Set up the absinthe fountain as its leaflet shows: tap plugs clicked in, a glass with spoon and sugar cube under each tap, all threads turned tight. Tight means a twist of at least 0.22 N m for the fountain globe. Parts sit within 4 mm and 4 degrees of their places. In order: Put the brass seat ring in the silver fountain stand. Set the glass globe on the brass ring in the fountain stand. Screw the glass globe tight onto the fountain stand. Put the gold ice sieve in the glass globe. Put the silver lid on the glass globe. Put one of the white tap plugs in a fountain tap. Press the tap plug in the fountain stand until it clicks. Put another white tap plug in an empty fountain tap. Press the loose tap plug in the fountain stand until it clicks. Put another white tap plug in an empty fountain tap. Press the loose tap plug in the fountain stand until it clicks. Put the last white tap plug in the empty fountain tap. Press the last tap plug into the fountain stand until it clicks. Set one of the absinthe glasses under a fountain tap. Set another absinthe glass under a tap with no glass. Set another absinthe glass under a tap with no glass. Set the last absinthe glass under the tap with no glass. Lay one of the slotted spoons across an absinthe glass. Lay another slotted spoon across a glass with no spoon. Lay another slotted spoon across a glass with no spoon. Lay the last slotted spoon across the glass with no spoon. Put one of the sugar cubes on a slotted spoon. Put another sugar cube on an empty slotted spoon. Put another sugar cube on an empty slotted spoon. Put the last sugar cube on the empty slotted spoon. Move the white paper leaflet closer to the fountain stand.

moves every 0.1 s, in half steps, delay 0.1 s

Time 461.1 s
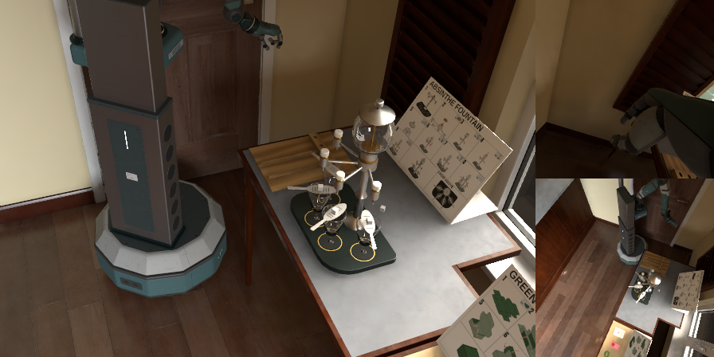C542 R515798767518595524598480504013t515527624i515567625m507543574e455670743

B516498424
R502500498 B517498423
B517498421
B518498420
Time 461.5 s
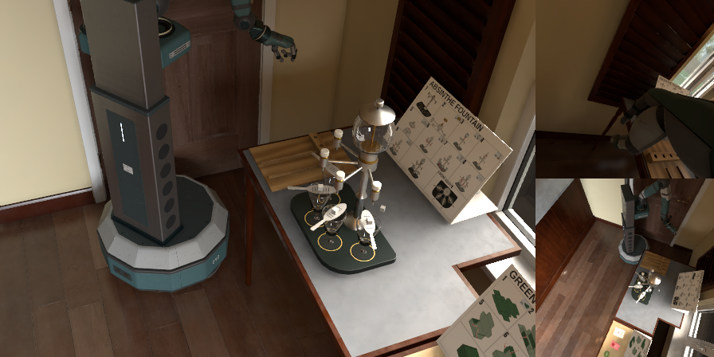C542 R528798745523595519596480481013t515527624i515567625m507543574e463670736

B518498418
B518498417
R500500500 B518498417
B518498416
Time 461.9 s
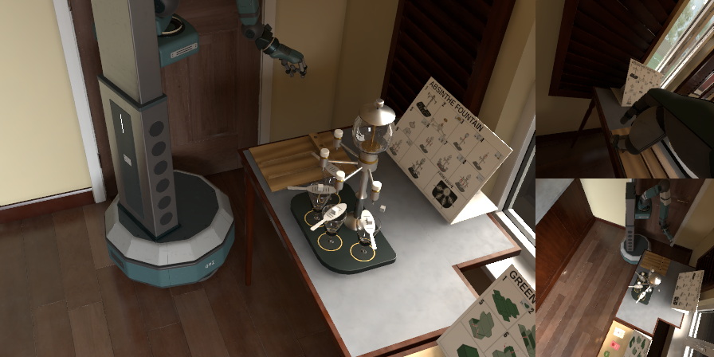C542 R535798719527595512588480458013t515527624i515567625m507543574e470670726

B518498417
B518498418
B518498419
B517498421
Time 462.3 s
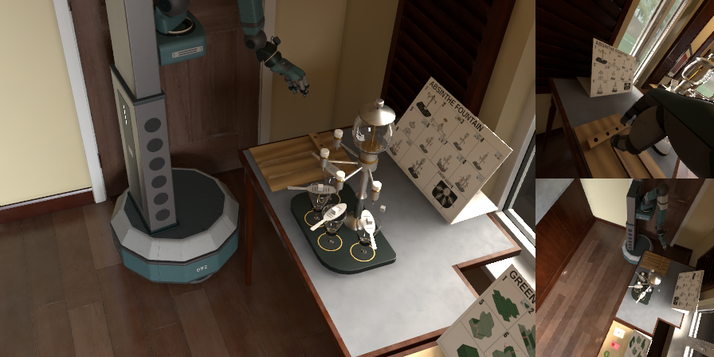C542 R536798691529595505574480436013t515527624i515567625m507543574e475670715

B516498422
B516498425
B516498428
B515498431
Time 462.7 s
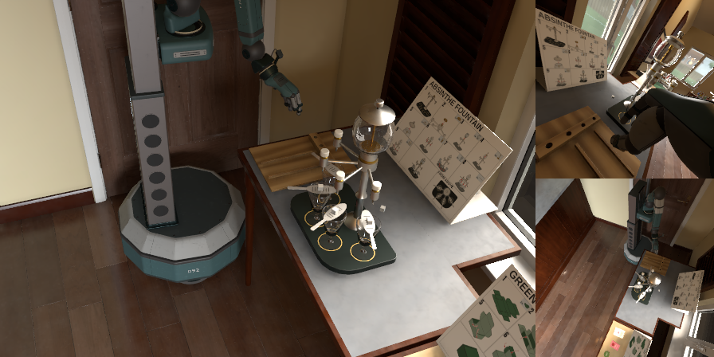C542 R530798666530595498557480420013t515527624i515567625m507543574e476670704

R500500500 B514498434
B513498438
B512498443
B511498446
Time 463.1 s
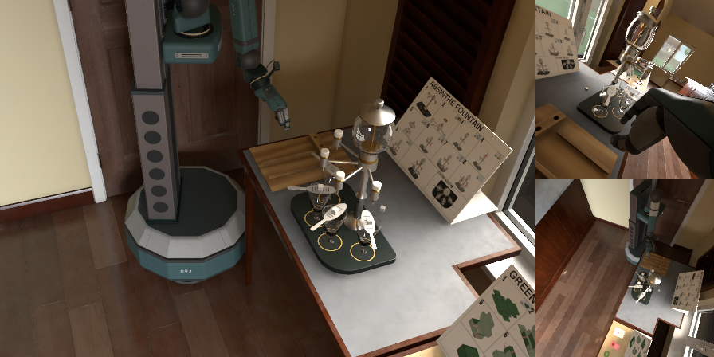C542 R520798646529595492540480410013t515527624i515567625m507543574e476670694

B510498451
B509498457
B508498462
R500500502 B507498466
